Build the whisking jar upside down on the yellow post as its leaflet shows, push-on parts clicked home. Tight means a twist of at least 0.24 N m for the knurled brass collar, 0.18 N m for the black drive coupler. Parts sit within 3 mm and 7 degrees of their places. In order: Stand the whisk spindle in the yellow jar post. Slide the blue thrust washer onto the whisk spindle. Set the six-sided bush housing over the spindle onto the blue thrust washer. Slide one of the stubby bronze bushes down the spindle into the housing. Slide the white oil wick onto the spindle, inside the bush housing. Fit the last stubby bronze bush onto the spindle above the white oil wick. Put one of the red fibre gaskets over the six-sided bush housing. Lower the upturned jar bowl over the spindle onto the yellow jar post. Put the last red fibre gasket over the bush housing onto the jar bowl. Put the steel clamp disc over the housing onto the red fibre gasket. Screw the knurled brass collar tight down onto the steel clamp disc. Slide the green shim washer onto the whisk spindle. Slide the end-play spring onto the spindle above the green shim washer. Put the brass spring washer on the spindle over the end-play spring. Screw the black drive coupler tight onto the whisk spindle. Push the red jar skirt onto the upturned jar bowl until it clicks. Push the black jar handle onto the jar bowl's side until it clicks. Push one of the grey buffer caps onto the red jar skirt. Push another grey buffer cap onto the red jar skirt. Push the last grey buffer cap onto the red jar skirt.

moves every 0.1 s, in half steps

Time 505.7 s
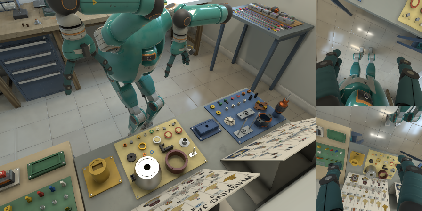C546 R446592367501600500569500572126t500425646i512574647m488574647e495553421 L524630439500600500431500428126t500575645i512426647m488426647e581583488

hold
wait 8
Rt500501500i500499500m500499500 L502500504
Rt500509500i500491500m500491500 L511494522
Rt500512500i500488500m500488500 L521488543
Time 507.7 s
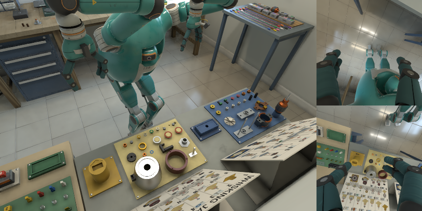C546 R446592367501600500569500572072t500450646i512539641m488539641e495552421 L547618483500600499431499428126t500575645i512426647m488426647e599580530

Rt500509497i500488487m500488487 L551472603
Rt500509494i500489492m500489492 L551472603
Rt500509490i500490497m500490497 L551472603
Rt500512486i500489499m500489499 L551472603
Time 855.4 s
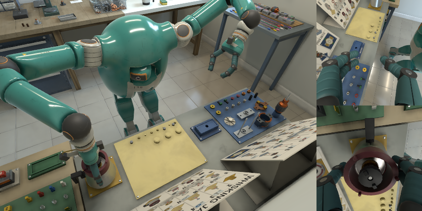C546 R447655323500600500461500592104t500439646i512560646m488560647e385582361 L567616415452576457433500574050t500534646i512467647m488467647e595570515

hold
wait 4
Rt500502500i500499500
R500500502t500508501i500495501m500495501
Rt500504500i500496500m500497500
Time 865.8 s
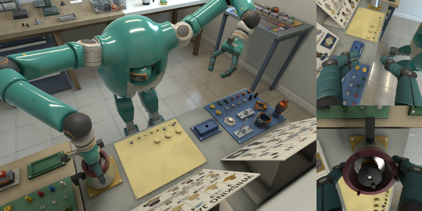C546 R447655324500600500450500587104t500439646i512560647m488559647e385582361 L566616415452576457433500574050t500534646i512467647m488467647e595571515

R500492500t500501500
R500470500
R500446498
R500432500
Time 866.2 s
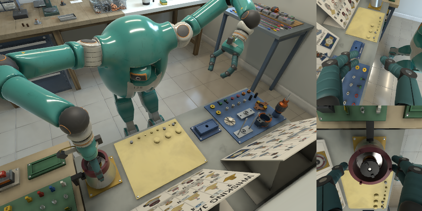C546 R447647324500600500450500587103t500440645i512560647m488559647e384581362 L566616415452576457433500574050t500534646i512467647m488467647e595571515

R506432508500500502500t500506500i500493500m500493500
R519442526t500511500i500488500m500488500
R533462547500502500500t500511500i500488500m500488500
R548490571500504500500t500508500i500488498m500488497
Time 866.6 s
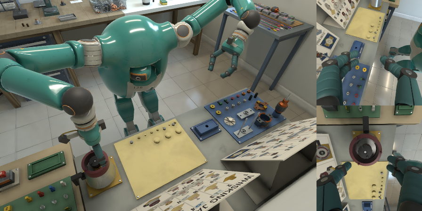C546 R452637331500600500451500587081t500450645i512548647m488548646e385578362 L566616415452576457433500574050t500534646i512467647m488467647e595571515

R554520581t500505500i500488492m500488491e522488491
R552548577500502500500t500504500i500487487m500487486
R548566571t500506496i500488486m500488487
R544576565502504500500t500508492i500490491m500489492
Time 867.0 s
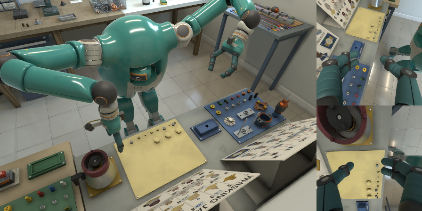C546 R463648347499600499452500588058t500456644i512532633m488531632e391577359 L566617415452576457433500574050t500534646i512467647m488467647e595571515

R542582563t500509489i500490496m500489497
R542580561500502498500t500512487i500490499m500489499
R535574555500502498500t500510491i500489500m500490500e549518475
R523562537t500508495i500495500m500495500e540516481
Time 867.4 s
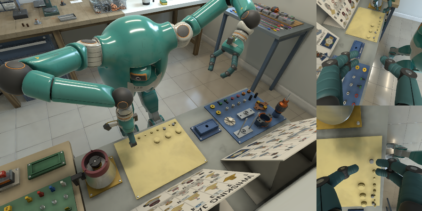C546 R472665359499600500454500589033t500470630i512520631m488519631e401581353 L566617415452576457433500574050t500534646i512467647m488467647e595571515

R512546518t500505499i500495500m500496500
R504522506t500505500
Rt500507500
R500500500t500507500
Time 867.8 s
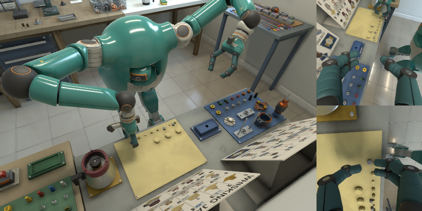C546 R473669360499600500455500589025t500475630i512517631m488517631e405583351 L566616415452576457433500574050t500534646i512467647m488467647e595571515

Rt500506500
Rt500500499i500499500
Rt500502499i500497499m500497499
Rt500500499i500499500m500499500
Rt500504499i500498499m500497499
Rt500502500i500501500m500501500
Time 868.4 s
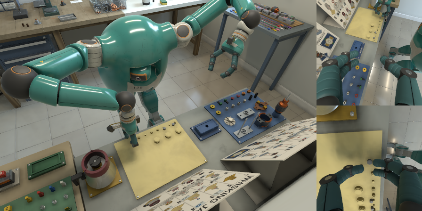C546 R473669360499600500454500589017t500481629i512515630m488515630e405583351 L566616415452576457433500574050t500534646i512467647m488467647e595571515

Rt500502501
R500504498t500500501
R502518496502500498500
R502532496
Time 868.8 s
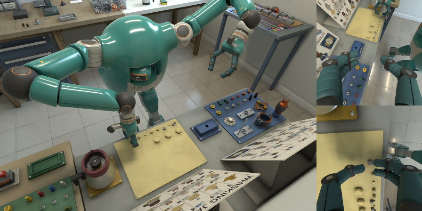C546 R473670360500600500454500589016t500482629i512516630m488516630e405584351 L566616415452576457433500574050t500534646i512467647m488467647e595571515

R502534496
R502526498
R500514500
hold
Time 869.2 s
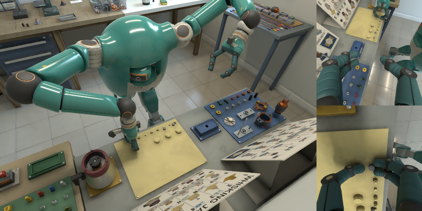C546 R473676359500600501454500589017t500482629i512516630m488516630e406587350 L566616415452576457433500574050t500534646i512467647m488467647e595571515

hold
Rt500505500i500495500m500495500
hold
hold
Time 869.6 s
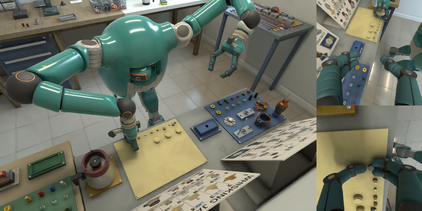C546 R473676359500600501454500589010t500486629i512513630m488513630e406587350 L566617415452576457433500574050t500534646i512467647m488467647e595571515

Rt500503500i500495500m500495500
Rt500503500i500496500
R500502500i500496500m500496500
Rt500498500i500501500m500495500
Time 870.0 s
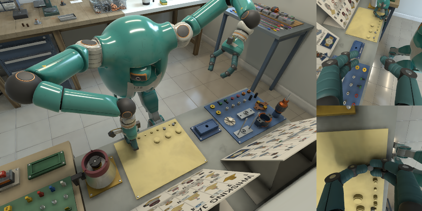C546 R473676359500600500454500589004t500488629i512509630m488509630e406587350 L566616415452576457433500574050t500534646i512467647m488467647e595571515

Ri500501500
Rt500501500i500499500m500500499
Rm500501500
hold
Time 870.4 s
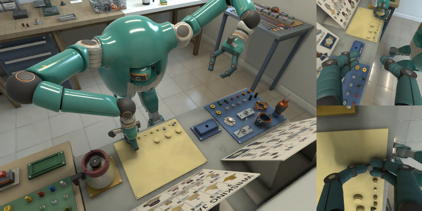C546 R473676359500600500454500589004t500488629i512509630m488508630e406587350 L566616415452576457433500574050t500534646i512467647m488467647e595571515

hold
R500492500m500499499
R500480498
R496460486500506500500t500502499i500498499m500498499
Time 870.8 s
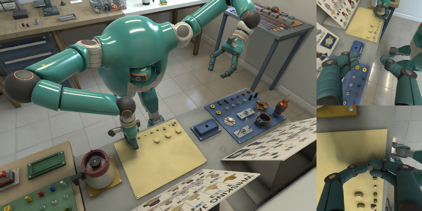C546 R473673359500600501455500589004t500488630i512509631m488508630e405586350 L566617415452576457433500574050t500534646i512467647m488467647e595571515

R487444472500512500500
R481432455500518500500
R474426443500524502500
R472422437498528502500e467470523
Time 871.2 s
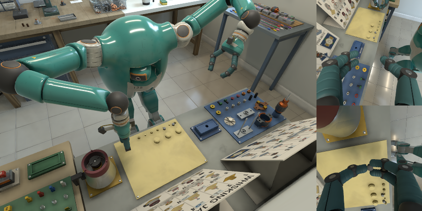C546 R468658349500600501469500595003t500488629i512509631m488508630e398582354 L566616415452576457433500574050t500534646i512467647m488467647e595571515

R474422437498528500500
R474426437500526500500
R472430433500528502500
R470442429500530502500
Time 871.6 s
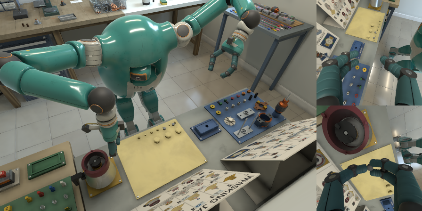C546 R463644337500600500486500599003t500488629i512509631m488508630e393577358 L566617415452576457433500574050t500534646i512467647m488467647e595571515

R470458429498530502500
R476486445498524500500
R485510466498516500500
R492514484
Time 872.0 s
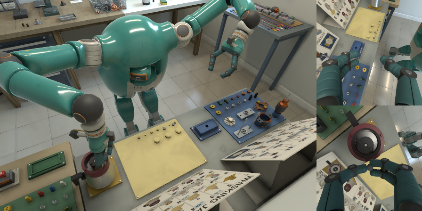C546 R458640325500600500505500600003t500488629i512509631m488508630e392577359 L566617415452576457433500574050t500534646i512467647m488467647e595571515

hold
hold
hold
hold
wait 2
